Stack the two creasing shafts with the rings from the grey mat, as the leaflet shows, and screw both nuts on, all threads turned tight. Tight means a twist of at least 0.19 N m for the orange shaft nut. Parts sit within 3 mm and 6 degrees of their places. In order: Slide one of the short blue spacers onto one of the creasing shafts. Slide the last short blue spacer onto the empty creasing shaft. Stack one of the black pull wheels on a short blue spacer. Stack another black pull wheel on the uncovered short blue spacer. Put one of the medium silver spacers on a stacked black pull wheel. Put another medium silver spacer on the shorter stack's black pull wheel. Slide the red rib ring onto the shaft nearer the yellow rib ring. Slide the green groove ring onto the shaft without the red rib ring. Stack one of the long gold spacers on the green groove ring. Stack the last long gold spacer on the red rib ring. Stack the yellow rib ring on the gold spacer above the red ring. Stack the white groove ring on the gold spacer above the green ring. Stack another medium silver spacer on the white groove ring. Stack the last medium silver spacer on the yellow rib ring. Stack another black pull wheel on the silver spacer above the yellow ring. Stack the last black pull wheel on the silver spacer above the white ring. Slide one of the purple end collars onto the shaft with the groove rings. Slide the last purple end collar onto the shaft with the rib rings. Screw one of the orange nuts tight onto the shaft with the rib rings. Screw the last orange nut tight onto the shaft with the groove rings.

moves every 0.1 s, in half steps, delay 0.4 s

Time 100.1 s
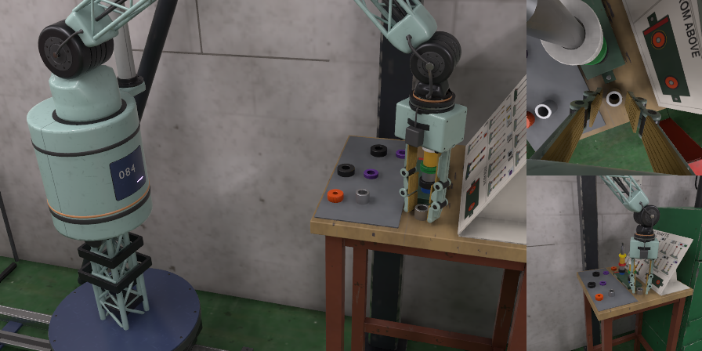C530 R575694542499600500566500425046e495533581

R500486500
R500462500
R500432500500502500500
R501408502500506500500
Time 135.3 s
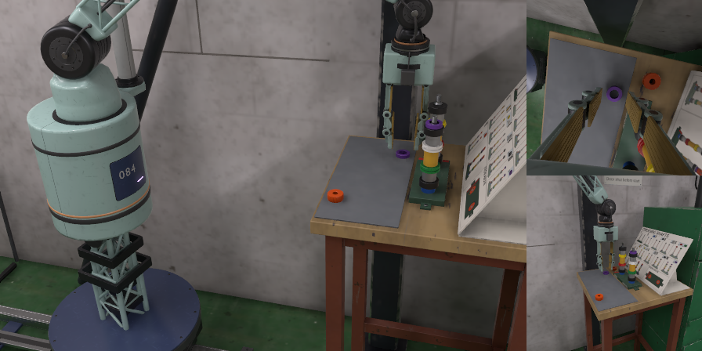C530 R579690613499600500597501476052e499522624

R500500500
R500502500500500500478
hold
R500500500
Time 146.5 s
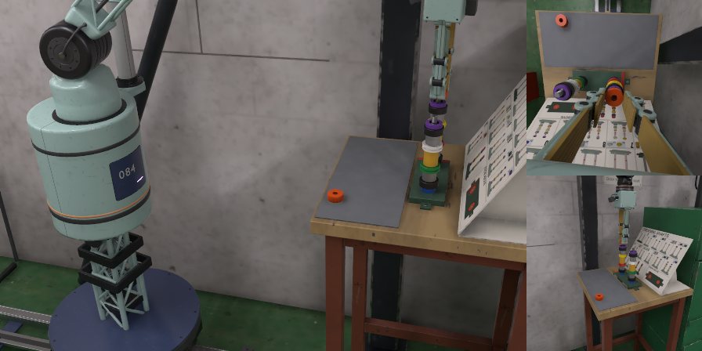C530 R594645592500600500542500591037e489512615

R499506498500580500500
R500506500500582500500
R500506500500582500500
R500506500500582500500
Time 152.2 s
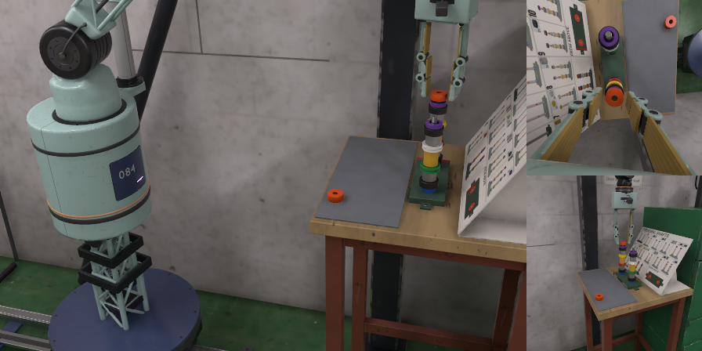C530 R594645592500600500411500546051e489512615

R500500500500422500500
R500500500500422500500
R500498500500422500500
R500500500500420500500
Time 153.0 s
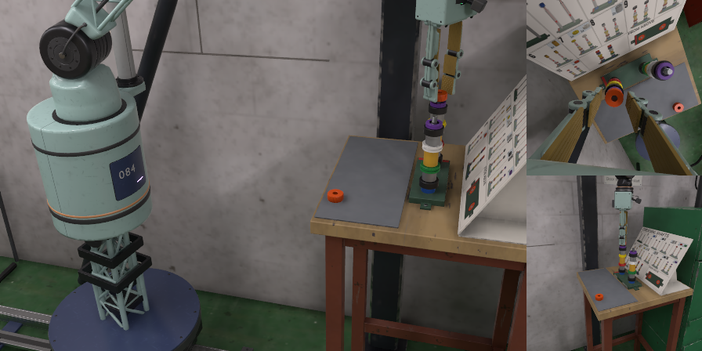C530 R594645592500600500426500433051e489512615

R500500500500422500500
R500500500500420500500
R500500500500420500500
R500500500500422500500
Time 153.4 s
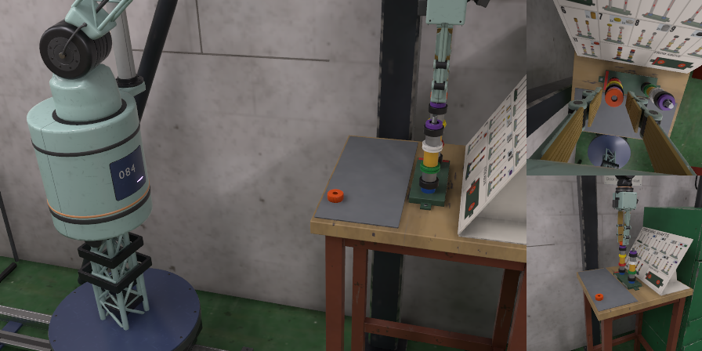C530 R594645592500600500485500401051e489512615

R500500500500422500500
R499500498500422500500
R500500500500422500500
R500500500500420500500
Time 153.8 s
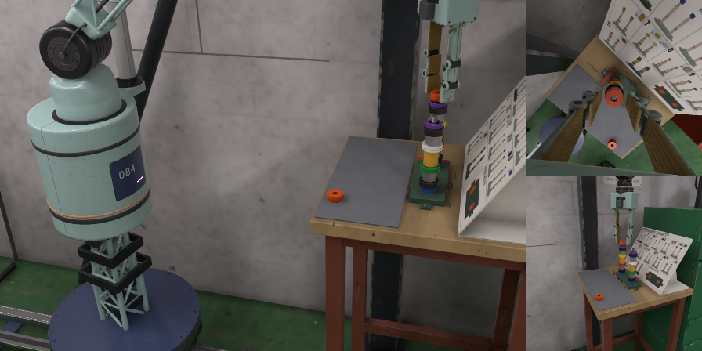C530 R594645592500600500544500410051e489512615

R500500500500420500500
R500500500500422500500
R500500500500422500500
R500500500500422500500
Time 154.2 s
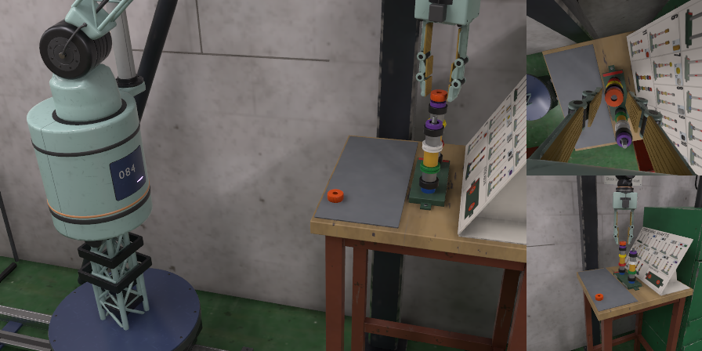C530 R594645592500600500587500451051e489512615

R500500500500422500500
R500500500502422499500
R500500500502420499500
R500500500500420500500
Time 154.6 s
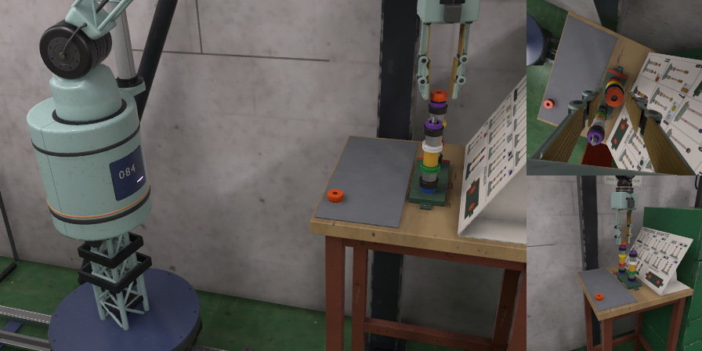C530 R594645592499600500600501510051e489512615

R500500500500422500500
R500500500500428500500
R501500497500456500500
R500500500500484500500
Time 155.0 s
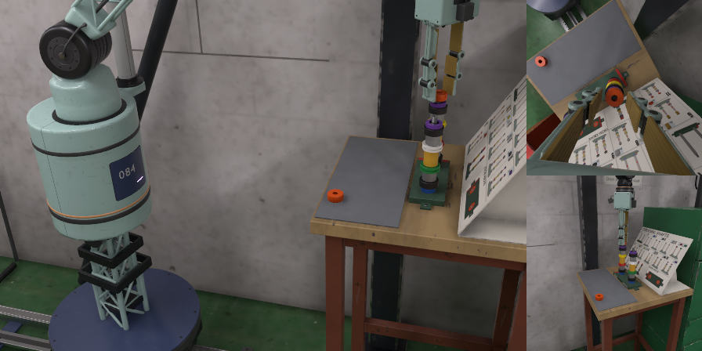C530 R594645592500600500576500565051e489512615

R500500500
R500498500499502498478
hold
R500500500500500500500
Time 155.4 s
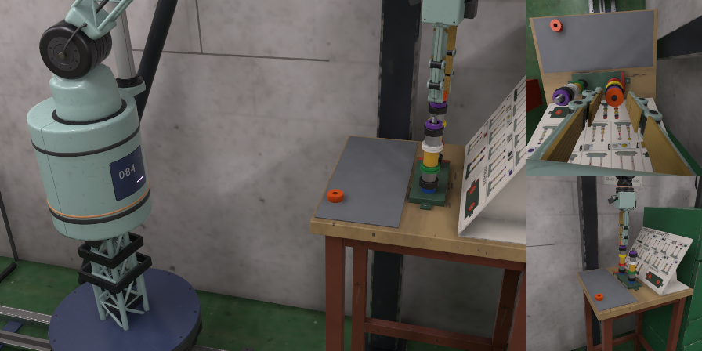C530 R594645592499600500549500587051e489512615

hold
hold
hold
R500502500500506500491
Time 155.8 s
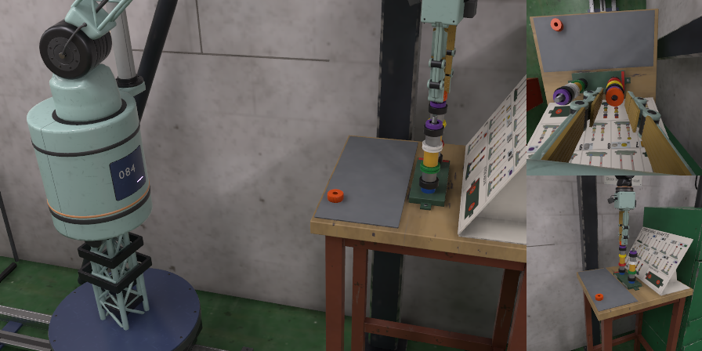C530 R594645592500600500549500587041e489512615

R500502500500534500500
R500502500500564500500
R499502498500578500500
R500502500500580500500
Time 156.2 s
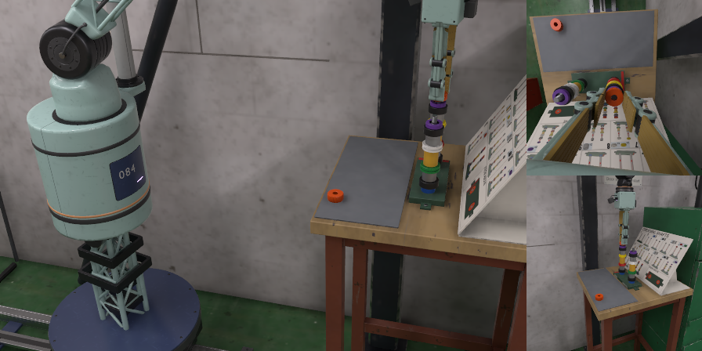C530 R594645592500600500549500587037e489512615

R500502500500580500500
R500502500500580500500
R500502500500580500500
R500502500500578500500
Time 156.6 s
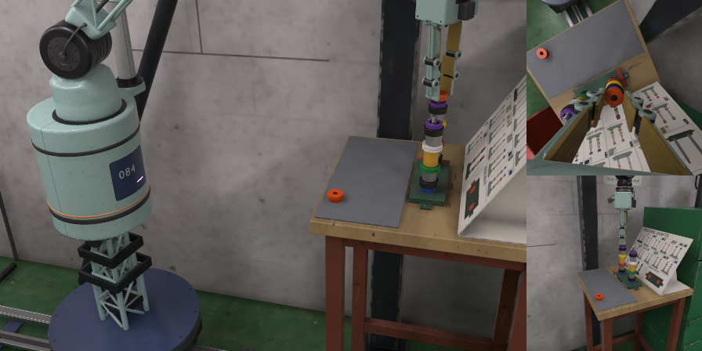C530 R594645592500600500588500548037e489512615

R500502500500578500500
R500502500500580500500
R500502500500580500500
R500502500500580500500
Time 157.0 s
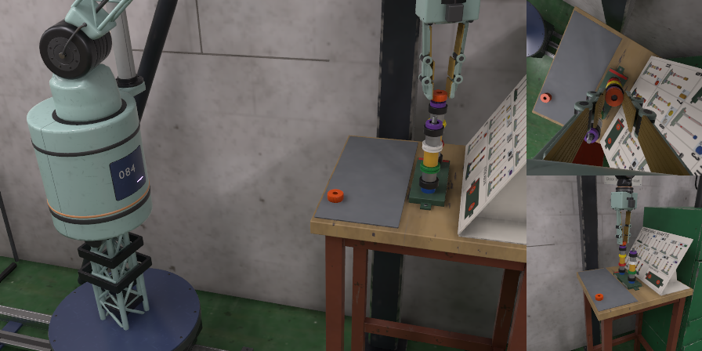C530 R594645592500600500599500489037e489512615

R500502500500578500500
R500502500500578500500
R500502500500580500500
R500502500500580500500
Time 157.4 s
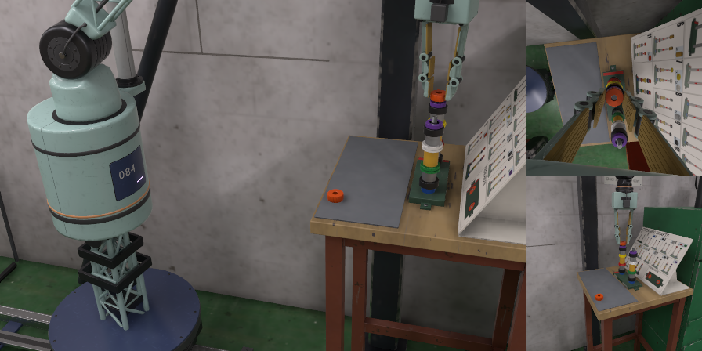C530 R593645592500600500580500440037e489512615

R502502499500578500500
R502502499500578500500
R502502499500580500500
R502502499500580500500
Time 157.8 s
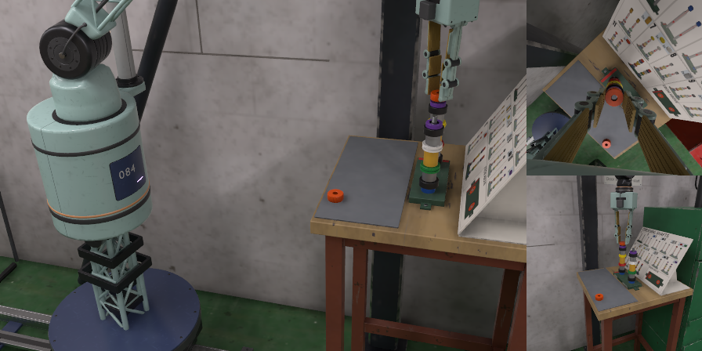C530 R593645592500600500524500403037e489512615

R502502499500580500500
R502502499500580500500
R502502499500578500500
R502502499500578500500
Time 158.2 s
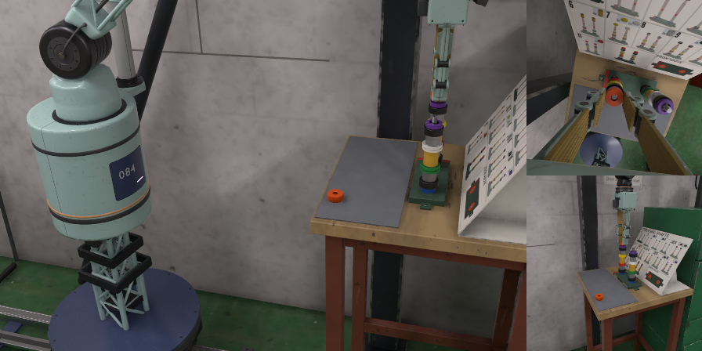C530 R593645592500600500465500406037e489512615

R502502499500580500500
R502502499500580500500
R502502499500580500500
R502502499500578500500
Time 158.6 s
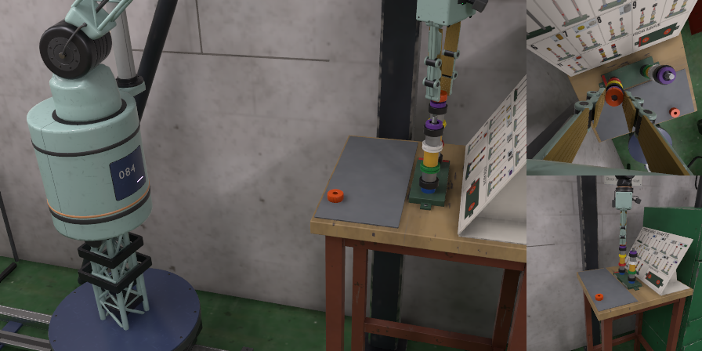C530 R593645592500600500418500443037e489512615

R501502497500578500500
R501502497500580500500
R501502497500580500500
R501502497500580500500
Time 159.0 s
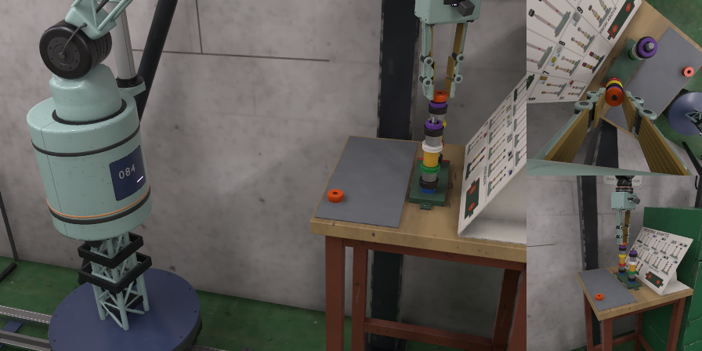C530 R594645592500600500400500501037e489512615

R501502497500578500500
R501502497500578500500
R501502497500580500500
R499502498500580500500
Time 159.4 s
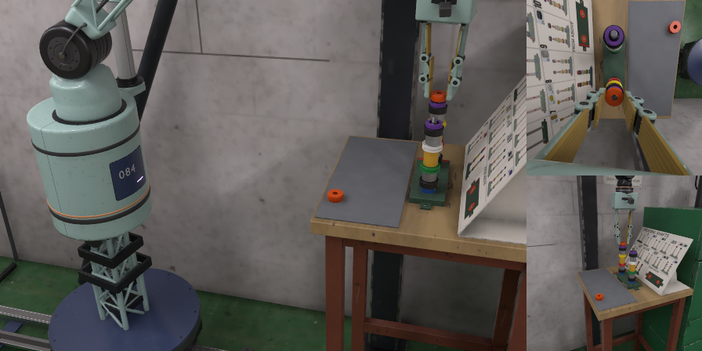C530 R594645592500600500418500558037e489512615

R499502498500580500500
R499502498500574500500
R499502498500546500500
hold
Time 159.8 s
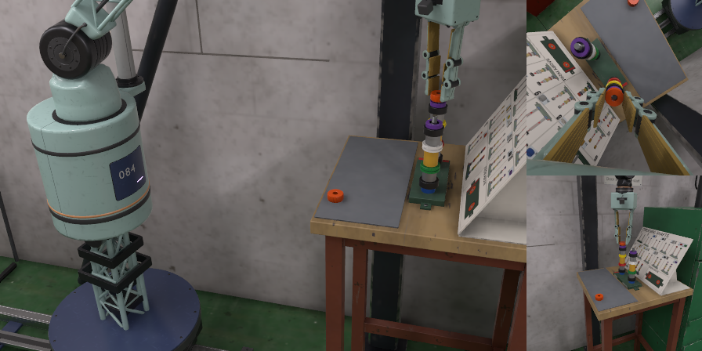C530 R594645592500600500466500594037e489512615

hold
hold
R499502498501500502514
hold
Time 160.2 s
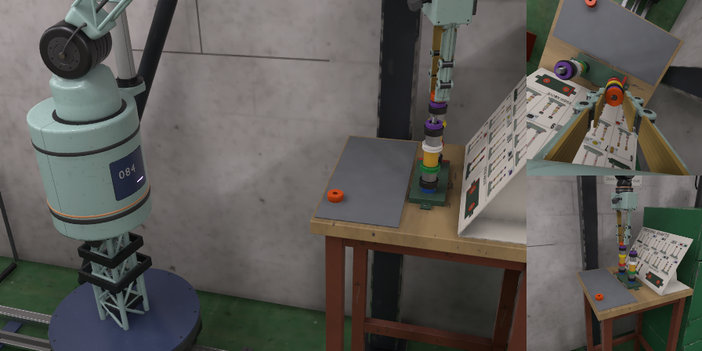C530 R594645592501600500501500600037e488512615

R499502498500498500500
hold
hold
hold
R500500500500482500500
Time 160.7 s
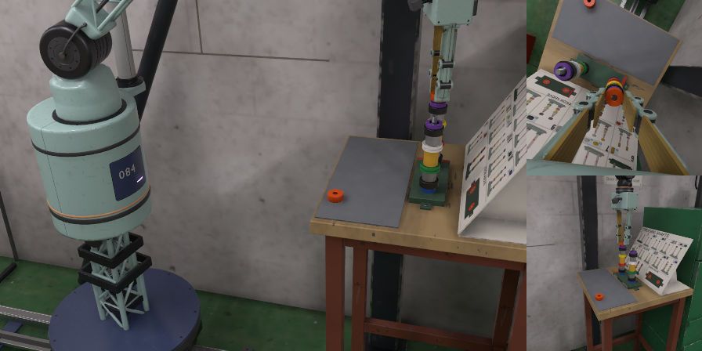C530 R594646592500600500501500600049e489512615

R500500500500450500500
R500500500500428500500
R501500502500420500500
R500500500500420500500
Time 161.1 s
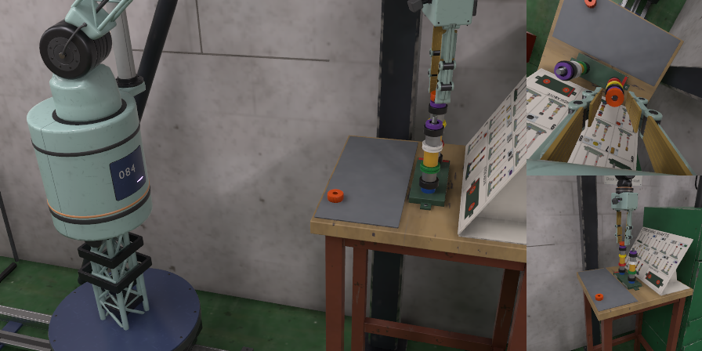C530 R594646592500600500499500600051e489512615

R500500500500420500500
R500500500500422500500
R500500500500422500500
R500500500500422500500
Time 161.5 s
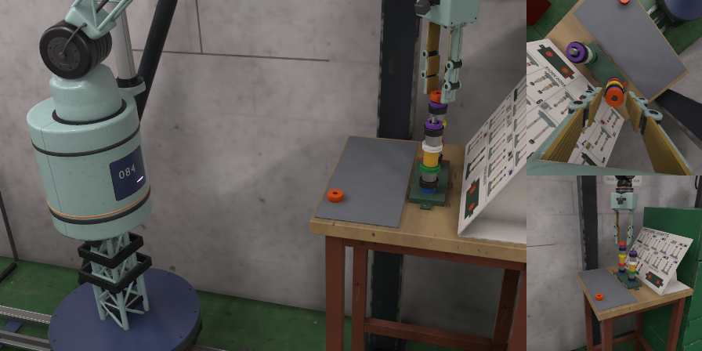C530 R594646592500600500448500585051e489512615

R500500500500420500500
R500500500500420500500
R500500500500422500500
R500500500500422500500
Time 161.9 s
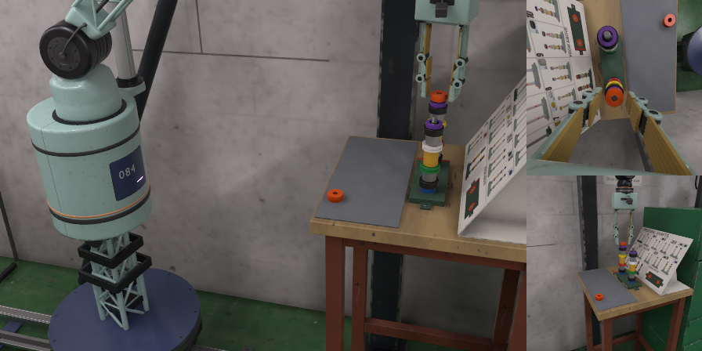C530 R594646592500600500409500541051e489512615

R500500500500422500500
R500500500500422500500
R500500500500420500500
R500500500500420500500
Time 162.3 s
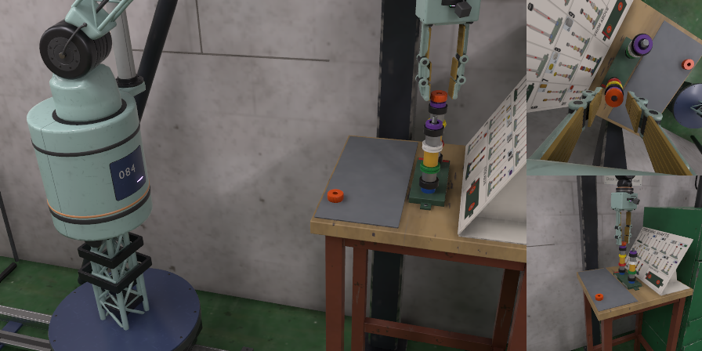C530 R594646592500600500401500489051e489512615

R500500500500422500500
R500500500500422500500
R500500500500422500500
R500500500500422500500
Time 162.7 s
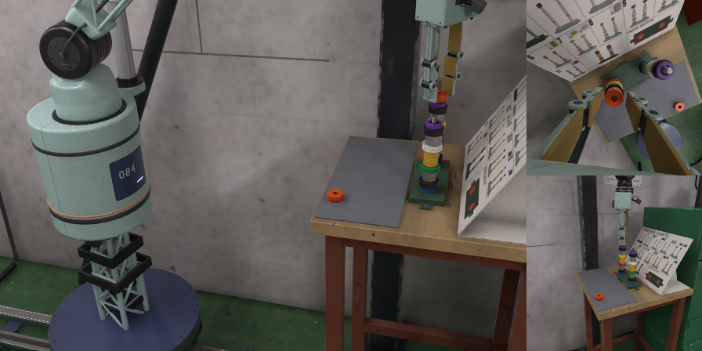C530 R594646592500600500430500428051e489512615

R500500500500420500500
R500500500500420500500
R500500500500422500500
R500500500500422500500
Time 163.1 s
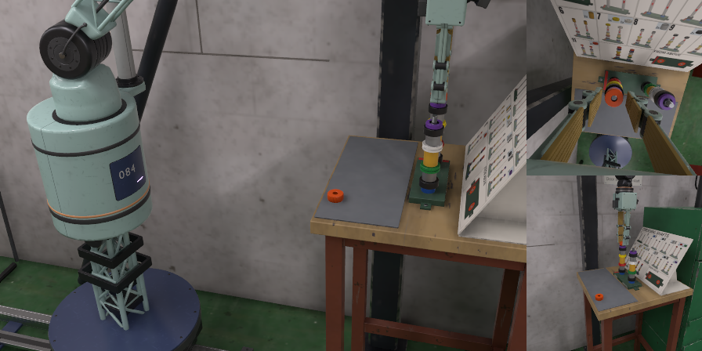C530 R594646592500600500483500401051e489512615

R500500500500422500500
R500500500500420500500
R500500500500420500500
R500500500500422500500
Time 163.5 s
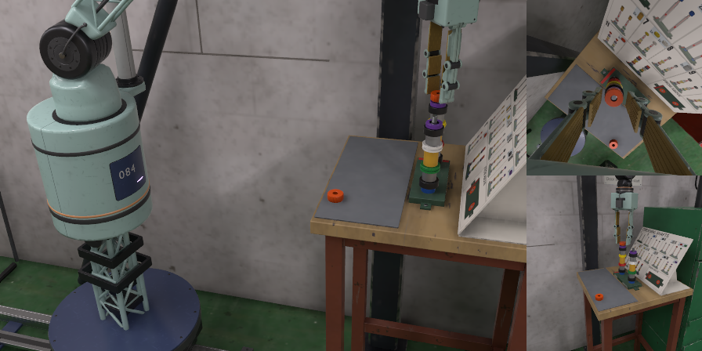C530 R594646592500600500542500409051e489512615

R500500500500422500500
R500500500500422500500
R500500500502422499500
R500500500502420499500
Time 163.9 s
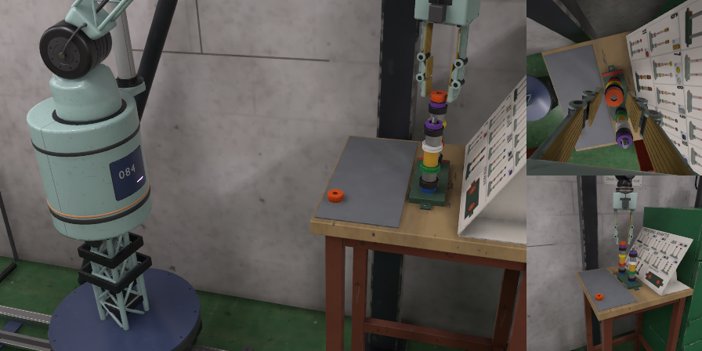C530 R594646592500600500587500450051e489512615

R499500498500420500500
R500500500500422500500
R500500500500422500500
R500500500500422500500
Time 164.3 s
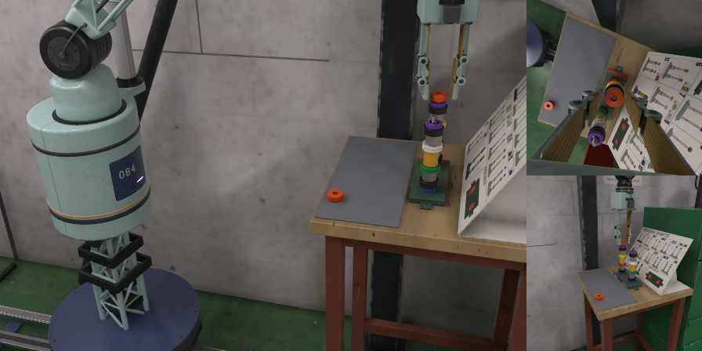C530 R594646592500600500600500508051e489512615

R500500500500420500500
R500500500500438500500
R500500500500472500500
hold
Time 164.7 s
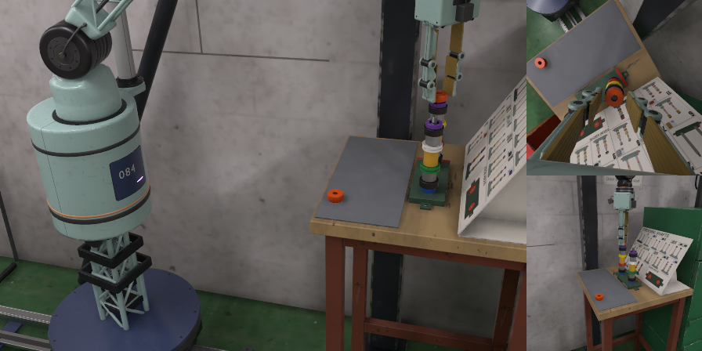C530 R593646592500600500577500563051e489512615

hold
R500500500500500500478
hold
hold
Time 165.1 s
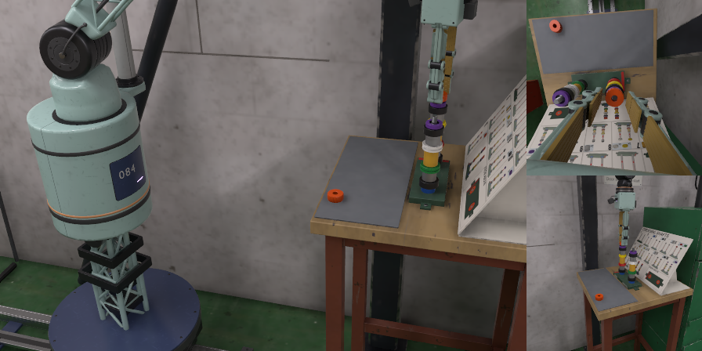C530 R594646592500600500550500586051e489512615

hold
hold
hold
R500500500500520500491
R500500500500552500500
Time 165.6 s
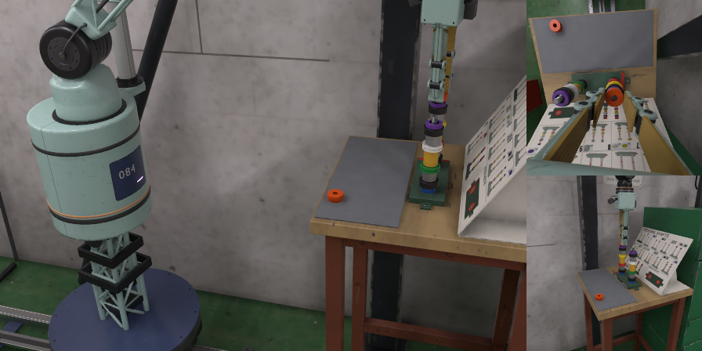C530 R594646592500600500550500586037e489512615

R500500500500572500500
R499500498500578500500
R499500498500580500500
R500500500500580500500
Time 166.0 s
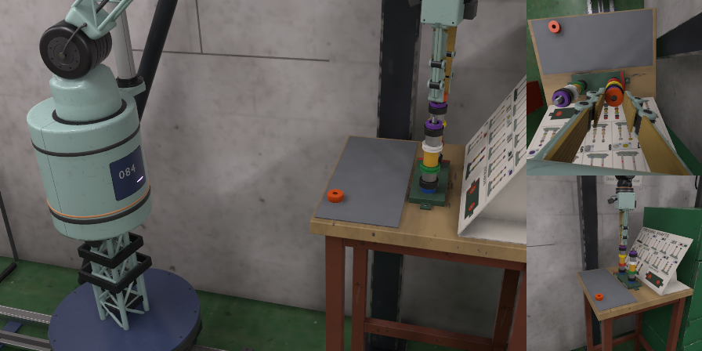C530 R594646592500600500560500580037e489512615

R500500500500578500500
R500500500500578500500
R500500500500578500500
R500500500500580500500
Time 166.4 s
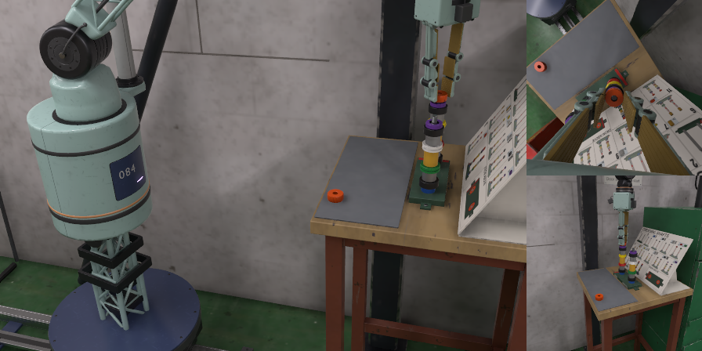C530 R594646592500600500595500532037e489512615

R500500500500580500500
R500500500500578500500
R500500500500578500500
R500500500500580500500
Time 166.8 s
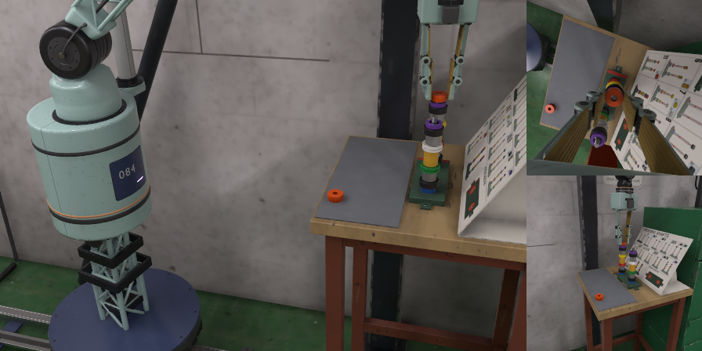C530 R594646592500600500596500473037e489512615

R500500500500580500500
R500500500500578500500
R500500500500578500500
R500500500500580500500
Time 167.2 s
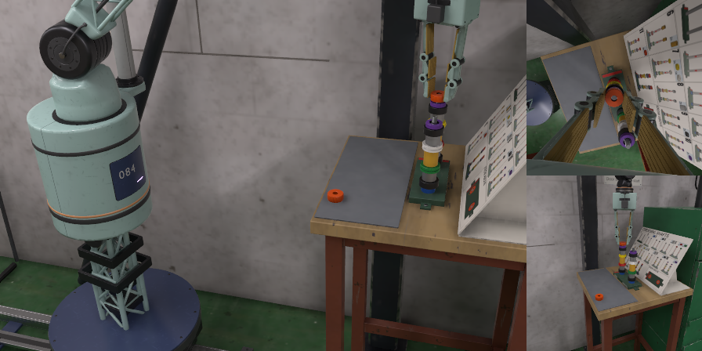C530 R594646592500600500564500423037e489512615

R500500500500580500500
R500500500500578500500
R502500499500578500500
R502500499500580500500
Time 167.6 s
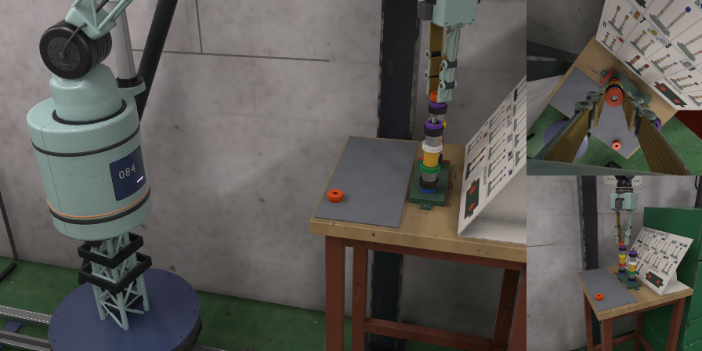C530 R594646592500600500509500400037e489512615

R502500499500580500500
R500500500500578500500
R502500499500578500500
R502500499500580500500
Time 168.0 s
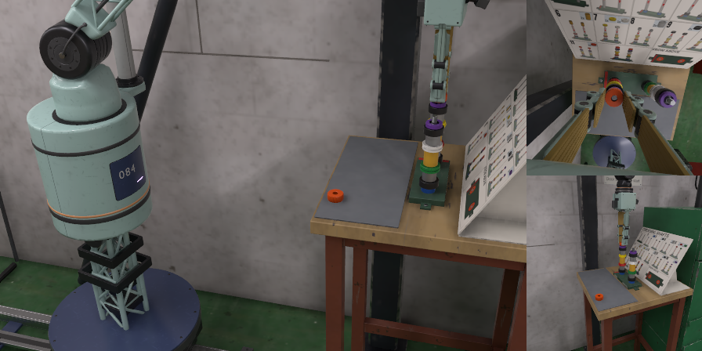C530 R594646592500600500450500413037e489512615

R502500499500580500500
R502500499500578500500
R502500499500578500500
R502500499500580500500
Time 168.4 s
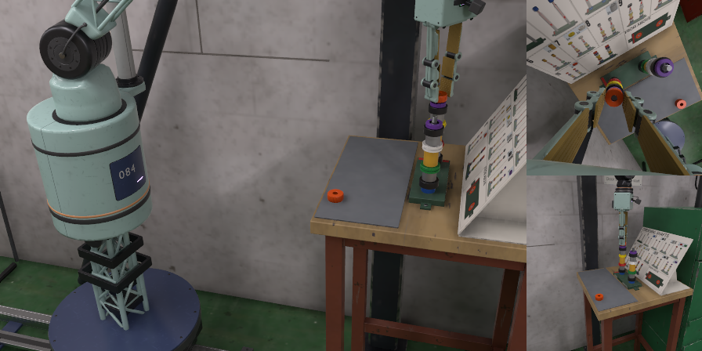C530 R594646592500600500410500457037e489512615

R502500499500580500500
R502500499500578500500
R502500499500578500500
R502500499500580500500
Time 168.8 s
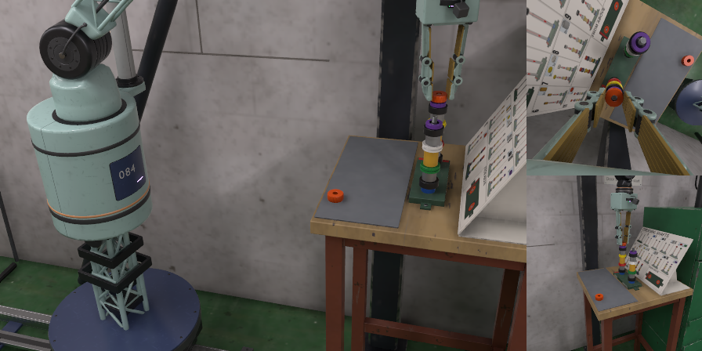C530 R594646592500600500401500516037e489512615

R502500499500580500500
R502500499500578500500
R501500497500578500500
R501500497500580500500
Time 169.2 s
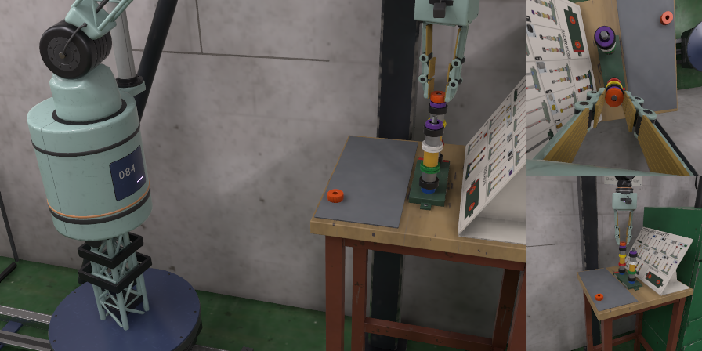C530 R594646592500600500428500570037e489512615

R502500499500562500500
R502500499500528500500
hold
hold
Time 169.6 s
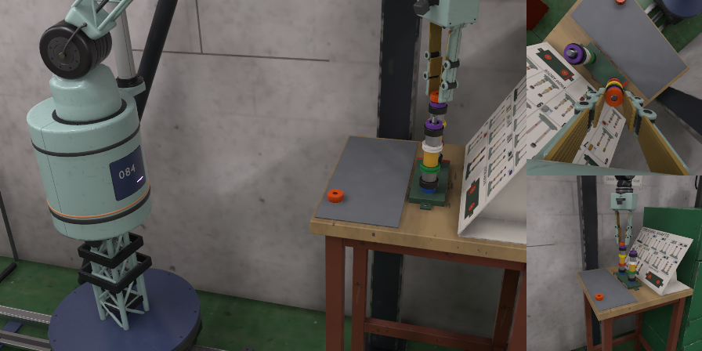C530 R594646592500600500481500598037e489512615

R501500497500500500514
hold
hold
hold
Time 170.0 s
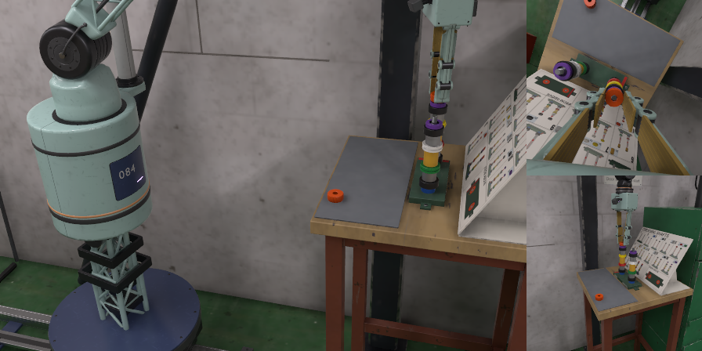C530 R594646592500600500501500600037e489512615

R501500502500494500500
R501500502500466500500
R498500501500434500500
R500498500500422500500
